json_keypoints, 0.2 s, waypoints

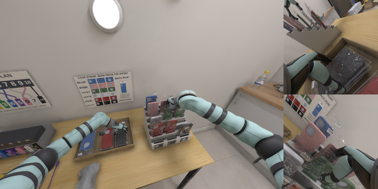R 568 -123 251, 13 1 -99, 96 26 13, 46, tips 12 10 104, 21 68 105, 5 68 105. L 498 211 43, 1 -2 -100, -35 94 -3, 76, tips 13 6 105, 18 -82 106, 4 -83 105. Base. Head 6 32. Camera 98 5 676, 82 9 -56, 11 -99 -1
{"right": {"points": [552.3, -124.2, 369.7, 537.2, -131.2, 246.4, 599.8, -114.0, 255.2], "thumb": [12.2, 9.8, 104.3], "index": [20.5, 68.0, 105.1], "middle": [5.0, 67.9, 105.4]}, "left": {"points": [496.7, 214.0, 163.1, 481.1, 256.1, 41.9, 514.5, 165.9, 44.5], "thumb": [12.9, 6.0, 104.6], "index": [18.0, -82.5, 105.7], "middle": [3.5, -83.2, 105.3]}, "base": [0.0, 0.0, 0.000], "head": [0.106, 0.557]}

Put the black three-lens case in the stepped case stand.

{"right": {"points": [564.7, -120.5, 400.0, 541.3, -132.3, 276.6, 615.5, -110.8, 285.0], "thumb": [12.4, 9.3, 104.2], "index": [20.5, 68.2, 105.1], "middle": [6.2, 92.7, 100.4]}, "left": {"points": [499.1, 214.6, 160.6, 487.1, 249.8, 39.5, 514.5, 173.3, 41.8], "thumb": [13.4, -4.4, 106.4], "index": [17.8, -75.3, 106.9], "middle": [3.5, -79.8, 105.4]}, "base": [0.2, 0.0, 0.000], "head": [0.106, 0.559]}
